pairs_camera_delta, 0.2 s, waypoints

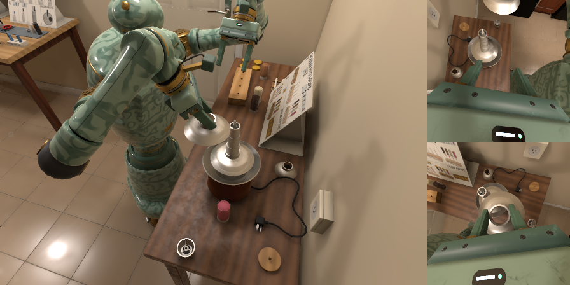R -12 -61 573, 52 49 70, 19 73 -65, 43. L 54 -235 712, -25 95 20, -91 -30 28, 70. Base. Camera 792, 0 -67 -74

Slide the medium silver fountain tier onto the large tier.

R: position x=+28 y=-24 z=+12 rotation rx=+0.0 ry=+0.8 rz=+0.3 grip=-10 | L: position x=+0 y=+0 z=+0 rotation rx=-0.2 ry=-0.2 rz=-0.1 | base forward=+0 left=+0 turn_left=+0.0
